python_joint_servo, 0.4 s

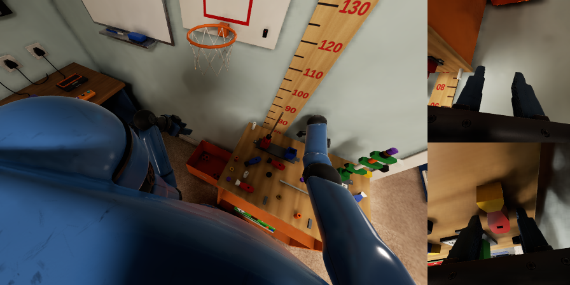R joints -3 50 34 -34 -90 100, 682 -310 740, -6 -56 -83, 99 -11 0, 50. L joints 45 0 138 40 -114 -42, 410 356 877, 60 -24 -77, 38 93 0, 40. Torso joints 532. Base. Camera 91 33 1443, 47 25 -85, 47 -88 0
right.servo_j([-0.048, 0.879, 0.596, -0.587, -1.574, 1.754])
right.gripper.move(0.050)
left.servo_j([0.777, 0.008, 2.416, 0.701, -1.991, -0.727])
left.gripper.move(0.040)
torso.move(0.532)
base.move(0.000, 0.000, 0.000)

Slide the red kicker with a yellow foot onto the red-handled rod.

right.servo_j([-0.048, 0.882, 0.589, -0.588, -1.572, 1.756])
right.gripper.move(0.010)
